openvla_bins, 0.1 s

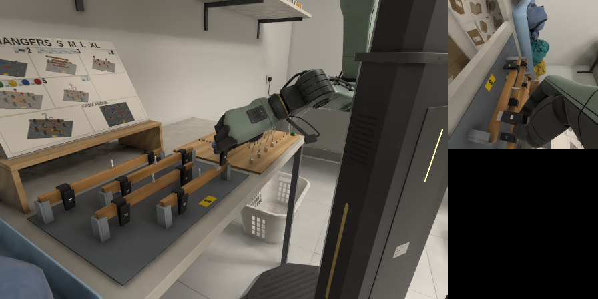R -4 -3 648, -52 41 75, -77 17 -62, 6, tips 20 38 148, 21 72 150, 8 54 76, -13 52 67. Base. Camera 346, 2 -93 -36

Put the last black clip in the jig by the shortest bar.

128 132 129 128 128 128 0 128 128 128 128 128 128 128 128 128 128 128 128 128 128 128
